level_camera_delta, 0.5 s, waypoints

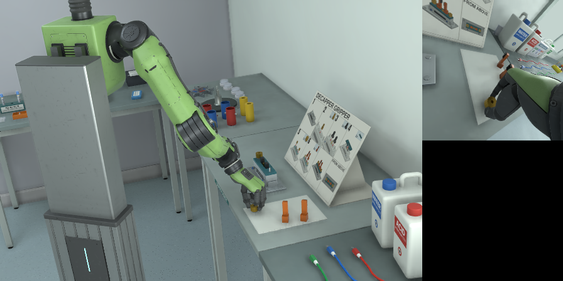R 49 954 1659, -3 100 0, 86 2 -52, 13, tips 15 26 124, 15 65 126, 7 43 74, -10 40 66. Base. Camera 979, -4 39 92, 100 10 0

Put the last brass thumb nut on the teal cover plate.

R500500500500500500487t500509498i501489497m500500497r500500497 B500500500
